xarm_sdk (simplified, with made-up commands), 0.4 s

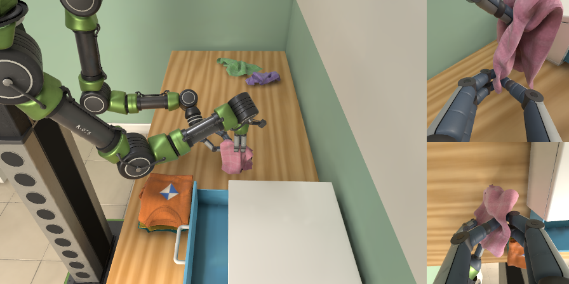R 560 74 963, 0 0 -100, 0 -100 0, 0, tips 0 -4 141, 12 8 145, -12 7 145. L 520 144 901, 85 -29 -44, -48 -79 -38, 0, tips 0 8 145, 12 -3 147, -12 -2 147. Base. Camera 505 -779 1765, -3 74 -67, 100 3 -1
right.set_servo_cartesian([560.0, 74.3, 962.9, 179.9, -0.1, 0.1])
right.set_gripper_position(0)
right.move_thumb(0.0, -4.2, 141.2)
right.move_index(11.5, 7.8, 145.2)
right.move_middle(-11.5, 7.3, 144.8)
left.set_servo_cartesian([519.7, 143.6, 900.6, -139.1, -54.0, -66.2])
left.set_gripper_position(0)
left.move_thumb(0.0, 7.6, 145.4)
left.move_index(11.5, -3.1, 147.4)
left.move_middle(-11.5, -2.1, 147.2)
base.move(0.0, 0.0, 0.0)

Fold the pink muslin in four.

right.set_servo_cartesian([559.9, 74.4, 962.9, 179.9, -0.1, 0.1])
right.move_thumb(0.0, 8.5, 134.6)
right.move_index(11.5, -6.7, 138.2)
right.move_middle(-11.5, -6.6, 138.1)
left.set_servo_cartesian([516.5, 149.6, 913.1, -133.2, -48.8, -72.3])
left.set_gripper_position(3)
left.move_thumb(0.0, -16.8, 131.7)
left.move_index(11.5, 18.1, 135.8)
left.move_middle(-11.5, 17.7, 136.1)
